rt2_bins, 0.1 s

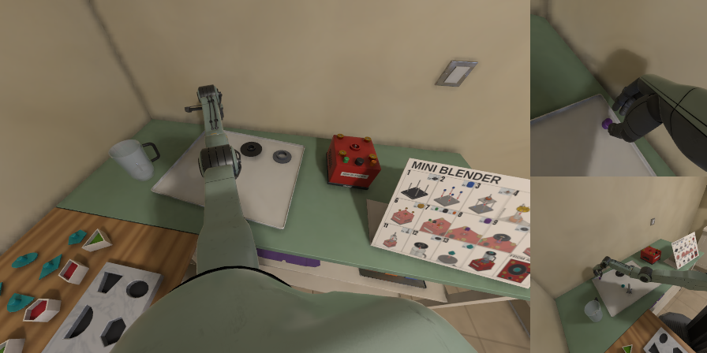R 936 -197 63, 7 -2 -100, 95 -31 7, 28, tips 20 32 149, 30 80 150, 8 80 150, -14 48 79. Base. Head -29 49. Camera 99 -37 596, 57 -31 -76, -48 -88 0

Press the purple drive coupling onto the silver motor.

0 128 128 128 128 128 128 192 128 128 128 128 128 128 128 128 128 128 128 128 128 128 128 128 128
